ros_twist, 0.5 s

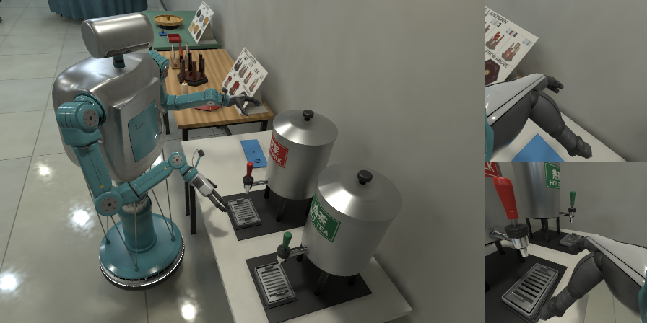R 493 -82 134, 56 37 -74, 64 -76 10, 96, tips 16 -23 118, 21 116 118, 4 117 119. L 455 472 234, 92 -16 -35, -18 -98 0, 96, tips 15 22 118, 21 -116 118, 4 -117 119. Base. Camera 778 -921 1036, -19 76 -63, 95 30 8

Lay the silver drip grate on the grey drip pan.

right_twist: {linear: {x: -0.002, y: -0.003, z: 0.003}, angular: {x: 0.00, y: 0.00, z: 0.00}}
right_gripper: {position: 0.096}
right_thumb: {thumb_x: 0.000, thumb_y: 0.000, thumb_z: 0.000}
right_index: {index_x: 0.000, index_y: 0.000, index_z: 0.000}
right_middle: {middle_x: 0.000, middle_y: 0.000, middle_z: 0.000}
left_twist: {linear: {x: 0.000, y: 0.000, z: 0.000}, angular: {x: 0.00, y: 0.00, z: 0.00}}
left_gripper: {position: 0.096}
left_thumb: {thumb_x: 0.000, thumb_y: 0.000, thumb_z: 0.000}
left_index: {index_x: 0.000, index_y: 0.000, index_z: 0.000}
left_middle: {middle_x: 0.000, middle_y: 0.000, middle_z: 0.000}
cmd_vel: {linear: {x: 0.000, y: 0.000}, angular: {z: 0.000}}
